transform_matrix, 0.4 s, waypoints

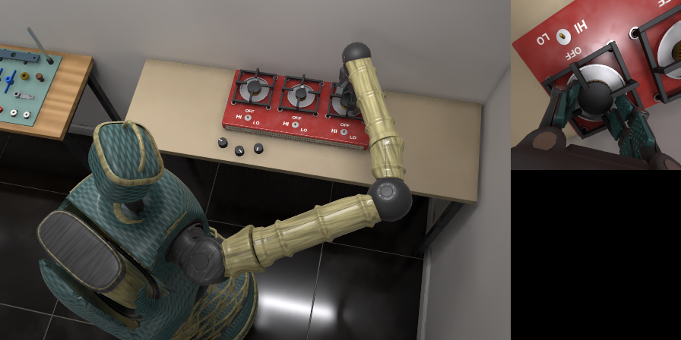R 818 -186 917, 0 0 -100, 30 95 0, 60. Base. Camera -60 -636 2482, 27 31 -91, 63 -77 -8
matrix: -0.954 0.301 -0.002 0.818 0.301 0.954 -0.002 -0.186 0.002 -0.003 -1.000 0.917; gripper: 0.060
base: 0.000 0.000 0.000

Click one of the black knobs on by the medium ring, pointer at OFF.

matrix: -0.953 0.302 -0.002 0.818 0.302 0.953 -0.002 -0.186 0.002 -0.002 -1.000 0.917; gripper: 0.072
